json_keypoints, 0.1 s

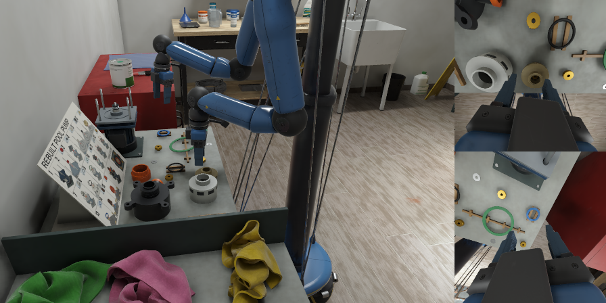R 490 -176 186, 9 3 -100, 78 -63 5, 63. L 270 126 90, 1 2 -100, 10 -99 -1, 56. Base. Camera 49 1148 724, 10 -86 -50, -99 -12 1
{"right": {"points": [479.1, -179.2, 305.4, 457.5, -150.0, 183.7, 522.2, -202.0, 188.1]}, "left": {"points": [268.0, 124.2, 210.4, 273.7, 88.3, 89.9, 265.9, 163.9, 91.0]}, "base": [0.0, 0.0, 0.000]}

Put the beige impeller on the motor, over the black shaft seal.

{"right": {"points": [480.0, -176.8, 312.3, 456.7, -149.0, 190.6, 521.4, -200.9, 194.7]}, "left": {"points": [252.2, 109.0, 182.2, 256.7, 72.0, 62.0, 247.9, 147.5, 62.4]}, "base": [0.1, 0.0, 0.000]}
